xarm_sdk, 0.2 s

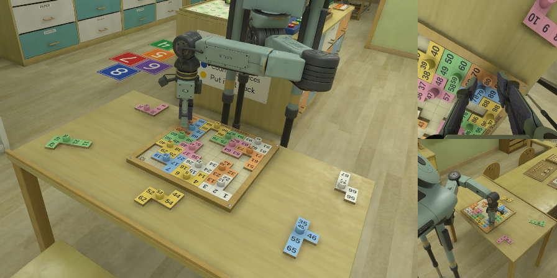R 523 -172 44, 0 0 -100, -95 -32 0, 40. Base. Camera 1390 178 603, -79 -24 -56, -34 94 8
arm.set_servo_cartesian([522.8, -172.0, 43.8, 179.9, 0.1, -71.4])
arm.set_gripper_position(283)
base.move(0.0, 0.0, 0.0)

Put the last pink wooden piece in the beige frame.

arm.set_servo_cartesian([519.3, -185.6, 55.9, 179.8, 0.1, -74.0])
base.move(0.0, 0.1, 0.0)
